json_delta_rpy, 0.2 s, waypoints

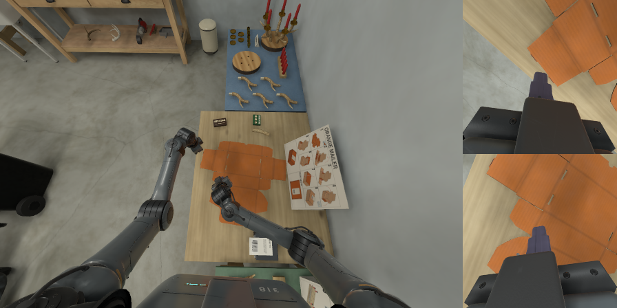R 392 62 106, 50 6 -86, 52 -81 25, 0. L 564 212 112, 10 -11 -99, -81 -59 -2, 0. Base. Camera 216 3 965, 36 2 -93, 6 -100 0

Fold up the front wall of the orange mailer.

{"right": {"position": {"x": 0.8, "y": 0.9, "z": 0.3}}, "left": {"position": {"x": 0.7, "y": 0.9, "z": 0.6}, "rotation": {"roll": 0.0, "pitch": 0.0, "yaw": 0.1}}, "base": {"forward": 6.7, "left": 22.3, "turn_left": -3.9}}
